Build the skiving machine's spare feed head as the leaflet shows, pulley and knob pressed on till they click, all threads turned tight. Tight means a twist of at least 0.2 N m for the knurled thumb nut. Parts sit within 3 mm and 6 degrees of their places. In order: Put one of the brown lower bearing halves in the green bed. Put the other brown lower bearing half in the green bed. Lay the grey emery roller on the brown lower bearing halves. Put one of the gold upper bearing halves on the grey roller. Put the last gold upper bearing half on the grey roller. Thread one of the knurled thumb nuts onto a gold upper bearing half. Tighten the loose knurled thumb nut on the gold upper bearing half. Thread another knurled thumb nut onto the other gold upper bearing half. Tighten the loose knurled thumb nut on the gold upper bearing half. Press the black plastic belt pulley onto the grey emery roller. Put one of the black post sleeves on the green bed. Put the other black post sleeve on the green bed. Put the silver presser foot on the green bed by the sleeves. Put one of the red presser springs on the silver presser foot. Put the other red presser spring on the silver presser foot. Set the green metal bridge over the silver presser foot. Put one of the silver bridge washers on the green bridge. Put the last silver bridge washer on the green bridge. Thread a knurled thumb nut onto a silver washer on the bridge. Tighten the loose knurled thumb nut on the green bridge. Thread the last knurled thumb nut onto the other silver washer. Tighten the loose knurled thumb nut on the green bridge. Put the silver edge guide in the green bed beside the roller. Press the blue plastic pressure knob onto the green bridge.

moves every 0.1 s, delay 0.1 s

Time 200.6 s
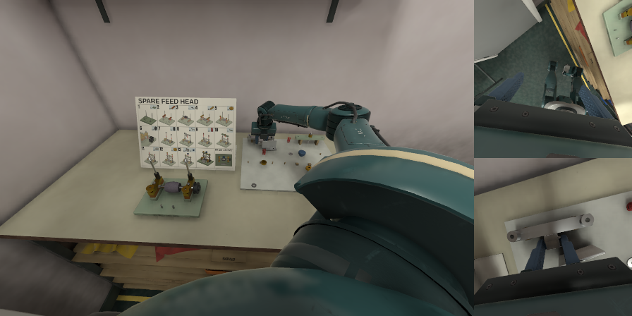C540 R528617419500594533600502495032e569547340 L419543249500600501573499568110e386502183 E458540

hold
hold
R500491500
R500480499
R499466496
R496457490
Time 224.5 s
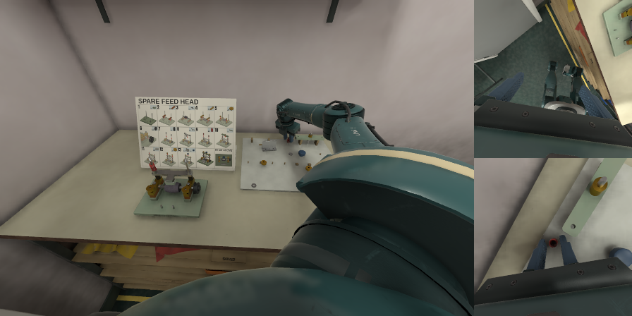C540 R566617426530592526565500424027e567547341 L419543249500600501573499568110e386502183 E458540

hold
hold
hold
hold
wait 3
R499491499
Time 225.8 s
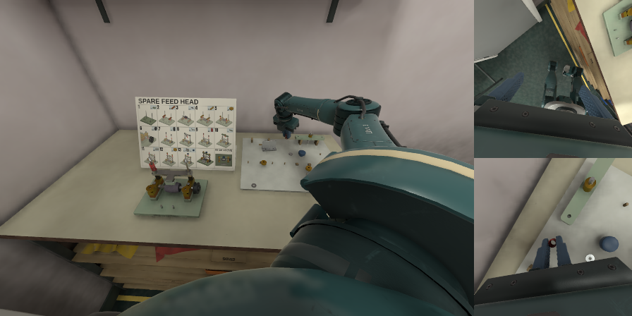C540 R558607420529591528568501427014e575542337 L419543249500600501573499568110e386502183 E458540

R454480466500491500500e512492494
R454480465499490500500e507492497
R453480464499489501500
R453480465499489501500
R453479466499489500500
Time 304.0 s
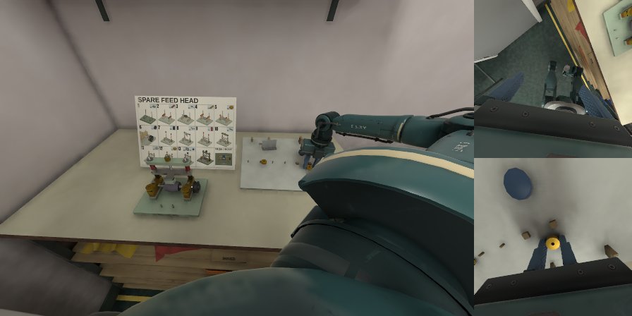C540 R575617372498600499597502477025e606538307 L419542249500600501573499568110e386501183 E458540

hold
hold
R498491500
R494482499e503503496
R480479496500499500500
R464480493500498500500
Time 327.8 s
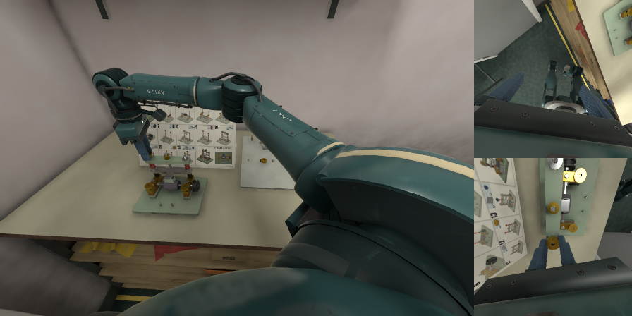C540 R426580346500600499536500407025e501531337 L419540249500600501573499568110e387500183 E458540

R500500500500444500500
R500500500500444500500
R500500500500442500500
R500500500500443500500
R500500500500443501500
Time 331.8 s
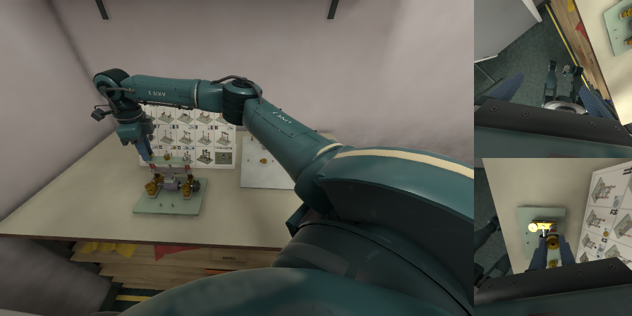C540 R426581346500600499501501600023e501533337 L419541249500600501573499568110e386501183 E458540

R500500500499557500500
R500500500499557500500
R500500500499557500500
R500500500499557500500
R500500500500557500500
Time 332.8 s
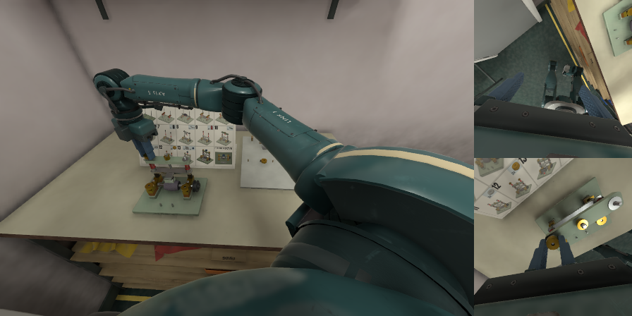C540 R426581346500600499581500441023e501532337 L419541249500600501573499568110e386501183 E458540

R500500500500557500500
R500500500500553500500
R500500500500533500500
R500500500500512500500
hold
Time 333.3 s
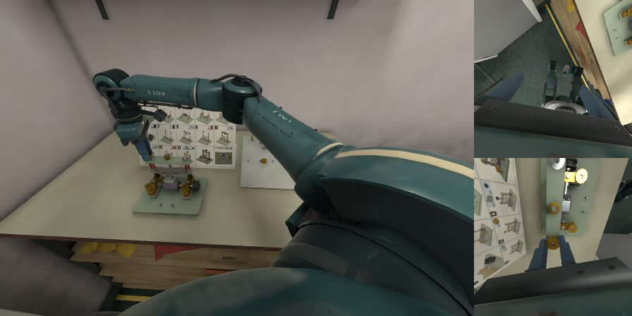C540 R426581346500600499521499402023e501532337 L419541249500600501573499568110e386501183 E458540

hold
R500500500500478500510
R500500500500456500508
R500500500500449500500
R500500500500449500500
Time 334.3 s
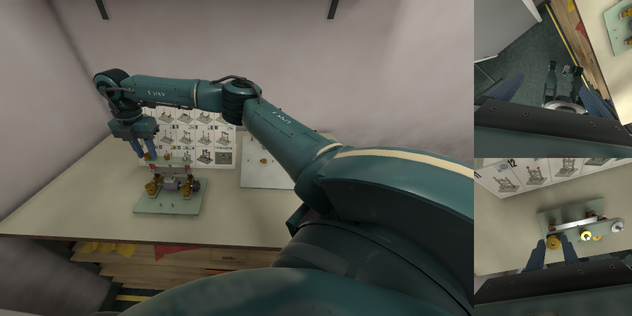C540 R426581346500600499599500516031e501533337 L419541249500600501573499568110e386501183 E458540

R500500500501449501500
R500500500501449500500
R500500500500449500500
R500500500500449500500
R500500500501449500500
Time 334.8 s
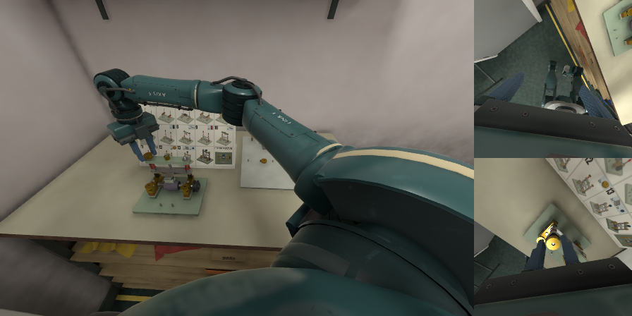C540 R426581346499600499542501591031e501533337 L419541249500600501573499568110e387501183 E458540

R500500500500448500500
R500500500500449500500
R500500500500449500500
R500500500500452500500
R500500500500470500500
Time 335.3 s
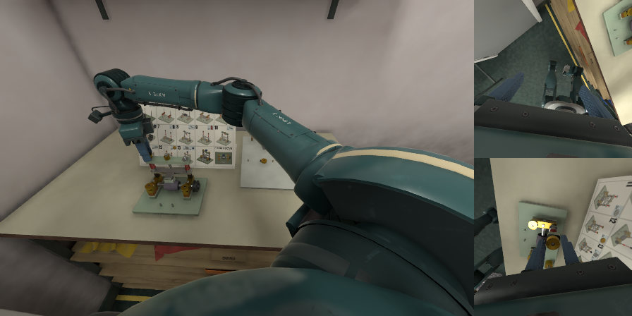C540 R426581346500600499450501586031e501534337 L419541249500600501573499568110e386501183 E458540

R500500500500494500469
R500500500500523500500
R500500500500545500500
R500500500500555500500
R500500500500556500500
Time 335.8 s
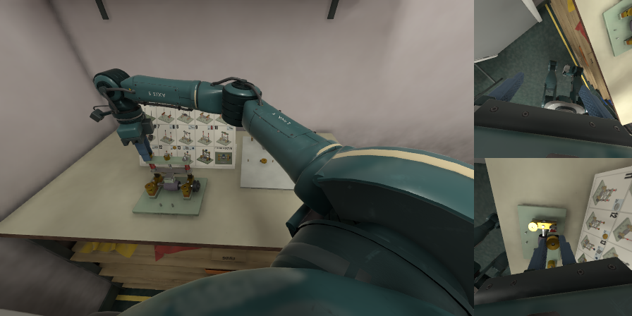C540 R426581346500600499495501600024e501534337 L419541249500600501573499568110e386501183 E458540

R500500500500557500500
R500500500500556500500
R500500500499556500500
R500500500499556500500
R500500500500557500500
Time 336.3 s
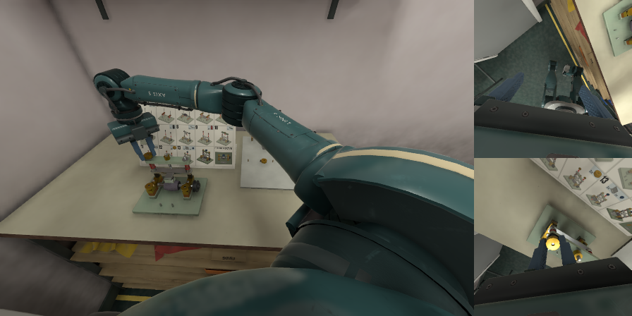C540 R426581346500600499586501551023e501533337 L419541249500600501573499568110e386501183 E458540

R500500500500556500500e501495500
R500500500500557500500
R500500500500558500500
R500500500499558500500
R500500500499553500500
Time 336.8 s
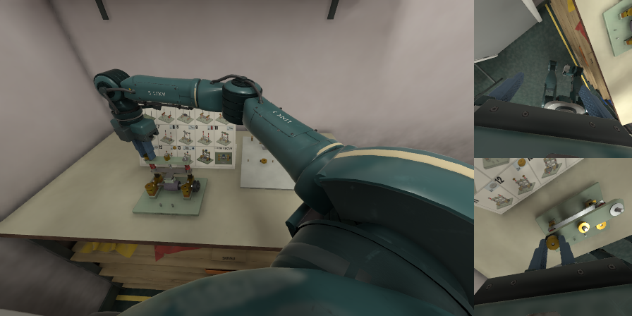C540 R426581346499600499586500450024e501532337 L419541249500600501573499568110e386501183 E458540

R500500500500534500500
R500500500500513500500
hold
hold
R500500500500515500500
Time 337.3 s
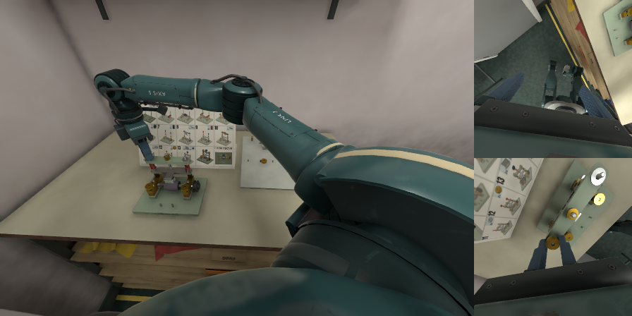C540 R426581346499600499568500427024e501532337 L419541249500600501573499568110e386501183 E458540

R500500500500530500500
R500500500500535500500
R500500500500532500500
R500500500500520500500
hold
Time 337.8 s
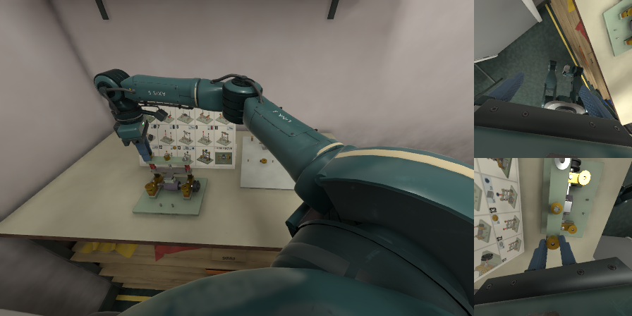C540 R426581346499600499524500403024e501532337 L419541249500600501573499568110e386501183 E458540

hold
R500500500500502500510
R500500500500502500509
hold
hold
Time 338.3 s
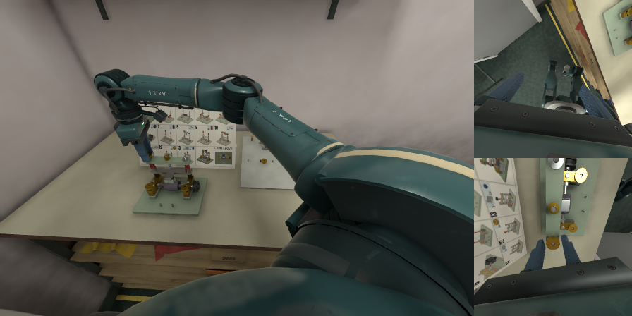C540 R426581346499600499522500402033e501532337 L419541249500600501573499568110e386501183 E458540

hold
hold
R500492500
R501482500
R504472501500499500500
R510470503500499500503
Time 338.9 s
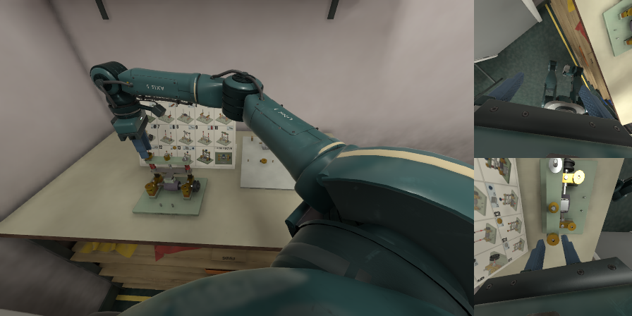C540 R427574346499600499522500403033e502528337 L419541249500600501573499568110e386501183 E458540

R526485509
R543506515499501500500
R552518519499502500500
R553521518500502500500
R552522517500503500500
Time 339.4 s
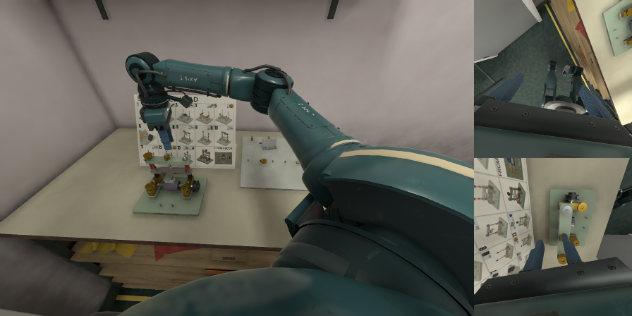C540 R449576354499600499520500402036e524530345 L419541249500600501573499568110e386501182 E458540

R551522517499504500500
R552523518499506499500
R552522518500507499500
R551521517500508500500
R552521517500508500500
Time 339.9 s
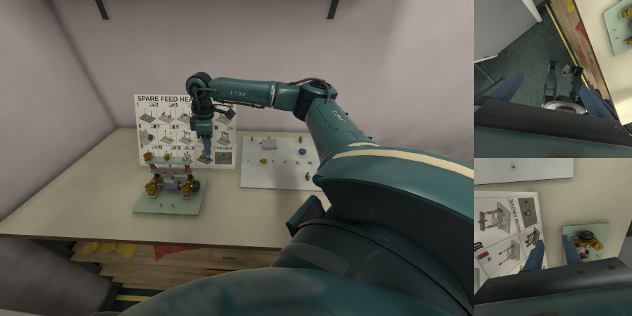C540 R478588364498600499508499400036e552537346 L419541249500600501573499568110e386501183 E458540

R552522517500507500500
R552522517499507500500
R552522518499507500500
R551521517500506500500
R550520516500504499500
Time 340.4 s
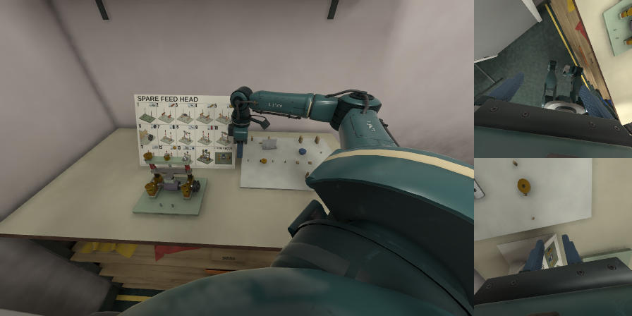C540 R506600374497600499495499400036e574541338 L419541249500600501573499568110e386501183 E458540

R546519515500503499500
R537516513500503500500
R529512510
R520508507
R514506505
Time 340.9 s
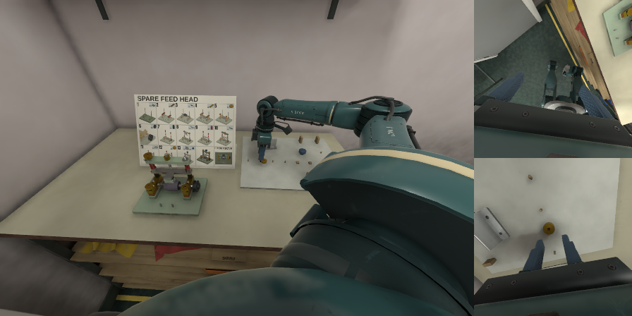C540 R524608380498600499491498400036e582542333 L419541249500600501573499568110e386501183 E458540

R507503502
hold
hold
hold
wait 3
R501504499501497500500
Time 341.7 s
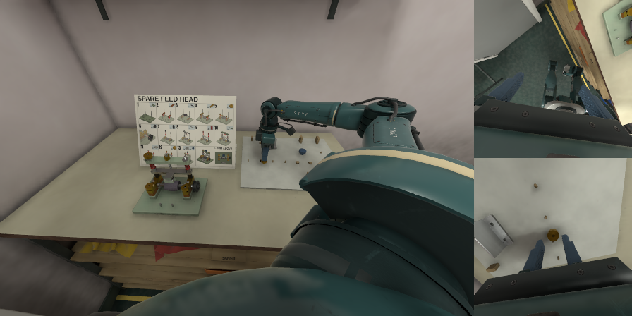C540 R527609381498600499491498400036e584542332 L419541249500600501573499568110e386501183 E458540

R502510499502494499500
R502514499501494499500
R500514499500495500500
R500511500501497500500
R500507500
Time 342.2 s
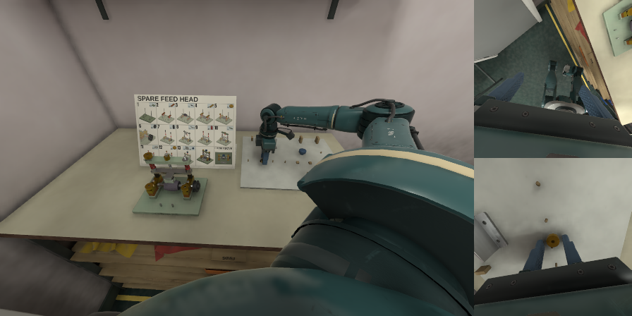C540 R527615381498600501501501400036e584543332 L419541249500600501573499568110e386501183 E458540

hold
R500501500
R500500500500500500464
hold
hold
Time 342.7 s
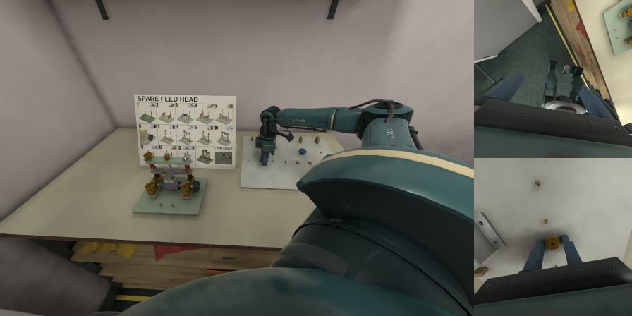C540 R527616380498600501501501400027e584543332 L419541249500600501573499568110e386501183 E458540

hold
hold
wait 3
R499491499500499500500e501495501
R496482498500498500500
R485477492500492500500
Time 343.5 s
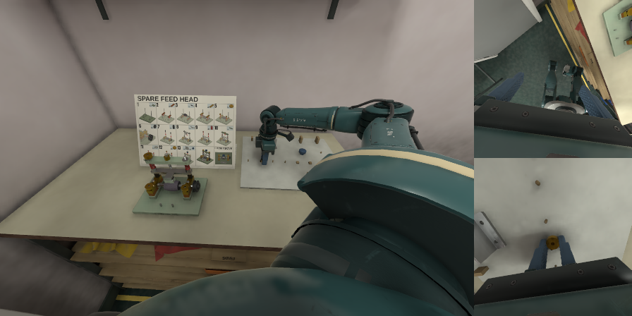C540 R527613380499600501502501400023e584542332 L419541249500600501573499568110e386501183 E458540

R474476485499484500500
R462474480499476500500
R455474477500469499500
R454476476500466499500
R457478477500465500500
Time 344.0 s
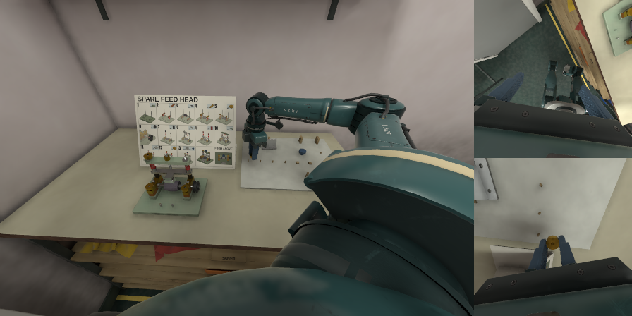C540 R509600370499600501543501410023e576541337 L419541249500600501573499568110e386501183 E458540

R459478478500464500500e474493513 Le500500500
R461479479500465500500e472491512
R460479479500465500500
R460479480500466500500
R459477478500466500500
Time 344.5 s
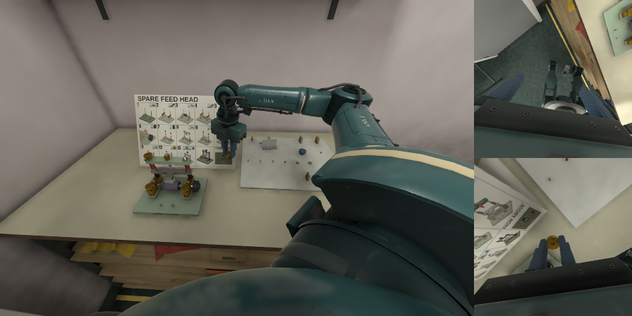C540 R487588358499600500590501457023e559536344 L419541249500600501573500568110e386501183 E458540

R458477477500466500500
R456476477500468500500
R457478477500473500500
R462482480500481501500
R470488484500489501500
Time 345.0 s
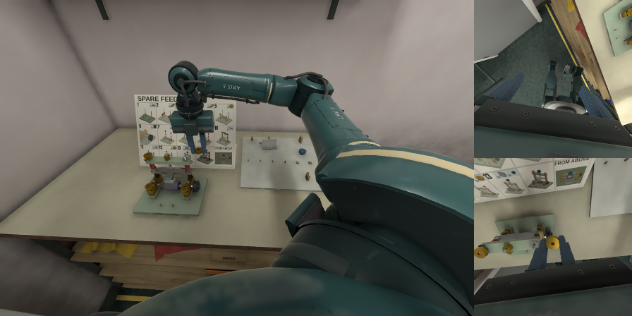C540 R463575345499600500599501514023e537531347 L419541249500600501573500568110e387501183 E458540

R483498491500495501500
R493506496500498500500
R499507499
hold
hold
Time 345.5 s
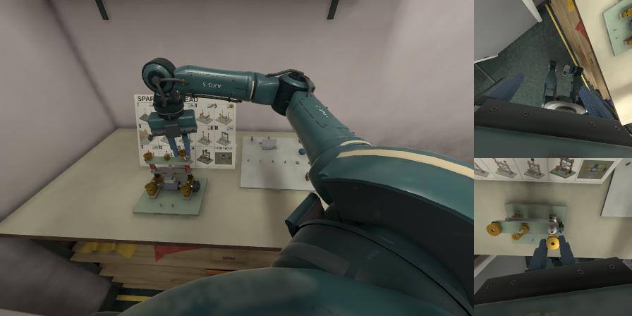C540 R457575342499600500598501522023e532532346 L419541249500600501573499568110e386501183 E458540

hold
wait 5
R499502504
R498504507501500501500
R499505507
R500504505
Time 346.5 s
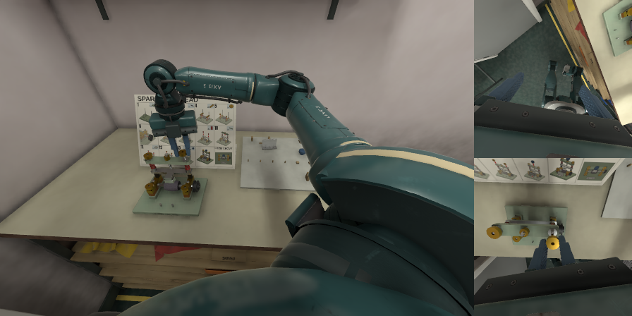C540 R456576344498600500598502522023e532532346 L419541249500600501573499568110e386501183 E458540

R500505502e500498500
R499507501
R499508500
R500508500
hold
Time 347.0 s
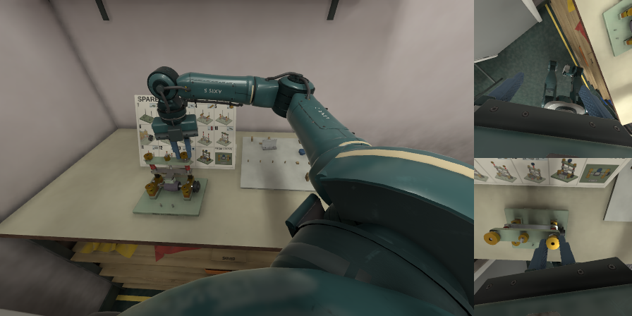C540 R456580345498600501598502522023e532533347 L419541249500600501573499568110e386501183 E458540

R500502500
hold
hold
R500502500500520500500
R499502500499540500500
R499502500499546500500
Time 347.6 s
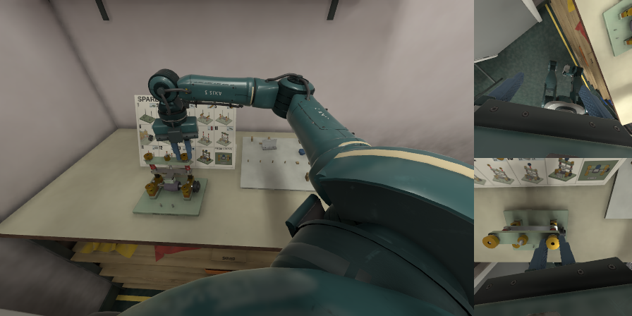C540 R456581345498600501600502501023e532533347 L419541249500600501573499568110e386501183 E458540

R499502500500547500500
R499502500499547500500
R499502500499547501500
R499502501500547501500e500497500
R499502501499544500500
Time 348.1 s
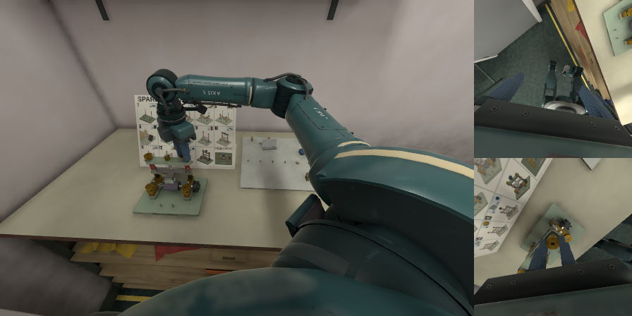C540 R456581345500600501564501423023e531533347 L419541249500600501573499568110e386501183 E458540

R499502501499528500500
R500502500500506500510
R500502500500477500508
R500501500500454500500
R500499500500445501500
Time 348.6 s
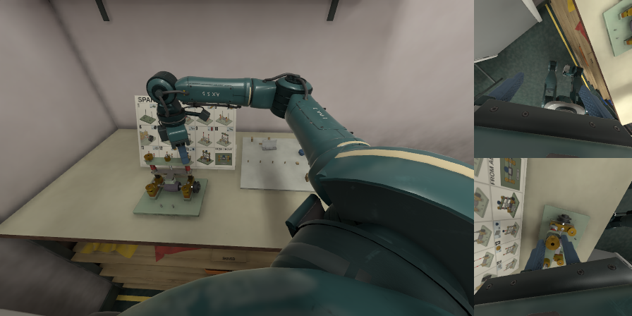C540 R456582345500600501558500419031e531534346 L419542249500600501573499568110e386501183 E458540

R501499499500444500500
R501500500501443500500
R500500500501443500500
R500500500500442500500
R501500500500443500500e501499500
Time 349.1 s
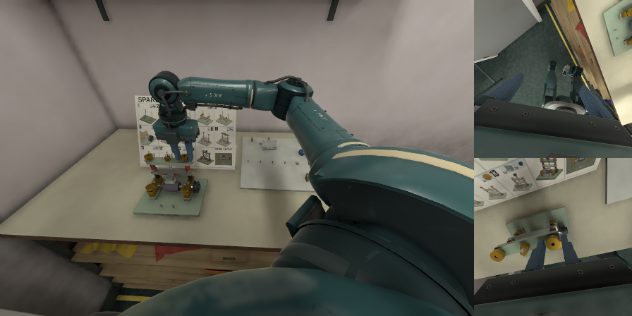C540 R456582345498600500599502513031e532535347 L419542249500600501573499568110e386501183 E458540

R501500500501443500500
R500499500501443500500
R500500500501442500500
R500500501501443500500
R500500501500443499500
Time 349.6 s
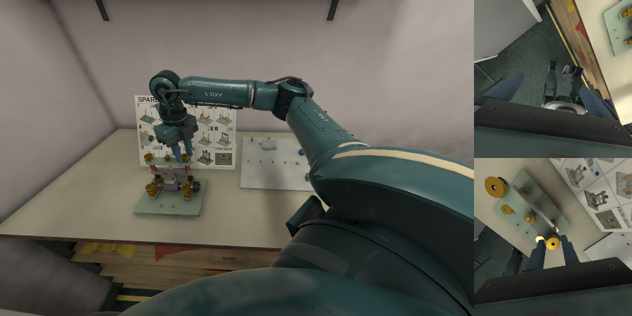C540 R456582345498600500533501594031e533535347 L419542249500600501573499568110e386501183 E458540

R500500500500443499500
R500500500501443500500
R500500500501444500500
R500500500500443500500
R499500500500443500500e501499500
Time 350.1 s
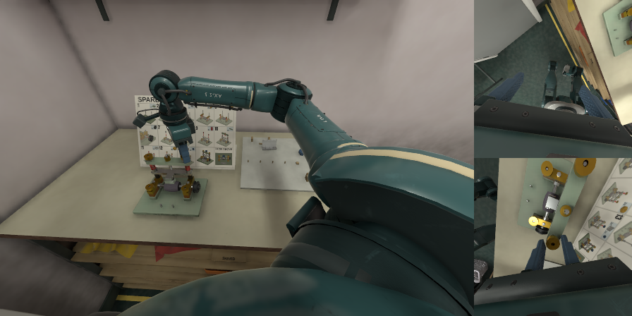C540 R456581345499600499440500580031e532536347 L419542249500600501573499568110e386501183 E458540

R500500500501443500500
R500499500501443500500
R500500500500443500500
R500500500500443500500
R500500500501442500500
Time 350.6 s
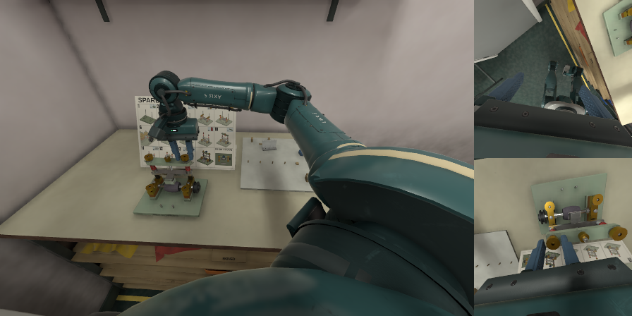C540 R456582345499600499404499473031e532537347 L419542249500600501573499568110e386501183 E458540

R500500500501443500500
R499500500501443500500
R499499500501447500500
R500499500500467500500
R500500500500493500469
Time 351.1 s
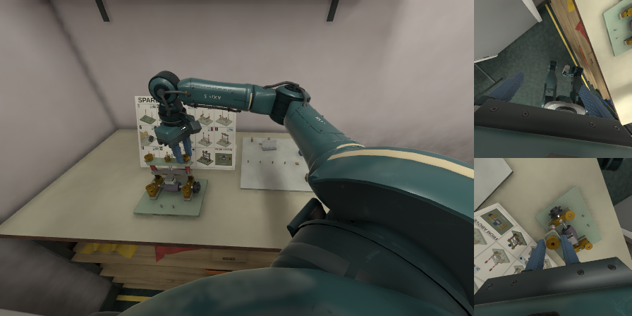C540 R456582345499600500472499404031e531538347 L419542249500600501573499568110e386501183 E458540

R500501500500522500500
R500501500500546500500e501496499
R500501500499556500500
R500500500499558500500
R500500500499557500500
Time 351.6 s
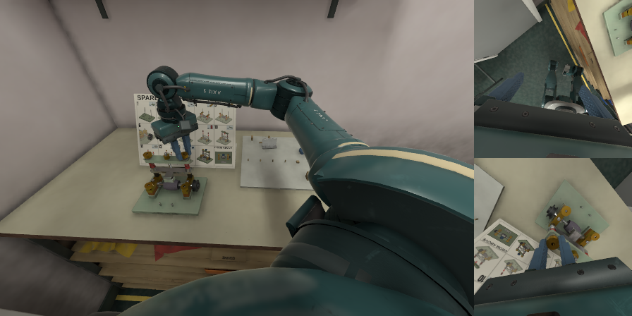C540 R456579345499600500420499440023e532534347 L419539249500600501573499568110e387500183 E458540

R500500500499556500500
R500500500499558500500
R500500500499558501500
R500500500499558501500
R500500500499557500500e501495500
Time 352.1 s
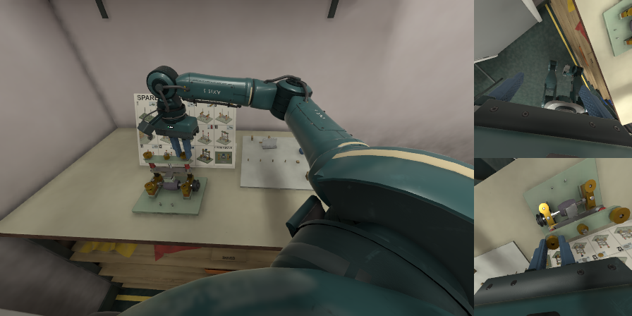C540 R456579345499600499410500544023e532535347 L419540249500600501573499568110e387500183 E458540

R500500500500557500500
R500500500500557500500
R500500500499557500500
R499500500500557501500
R499500500499558501500
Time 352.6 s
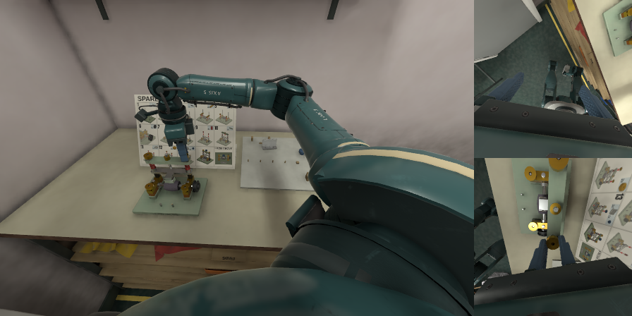C540 R456580345499600500497500600023e532534347 L419541249500600501573499568110e386501183 E458540

R499500500499558501500
R500500500499558500500
R500500500499557500500e501497500
R500500500499557501500
R500500500499557501500
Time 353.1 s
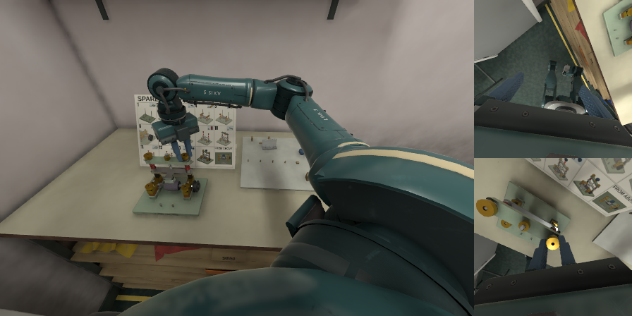C540 R456581345499600500588501548023e532534347 L419541249500600501573499568110e386501183 E458540

R500500501499558500500
R500500501499557500500e500497500
R500500501500557500500
R500500501500557500500
R500500501500557500500
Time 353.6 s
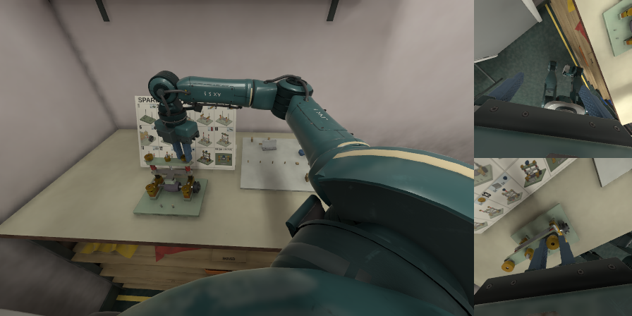C540 R456582345499600500583500444023e532534347 L419542249500600501573499568110e386501183 E458540

R500500500500553500500e500495499
R500500500500533501500
hold
hold
R500500500500500500500
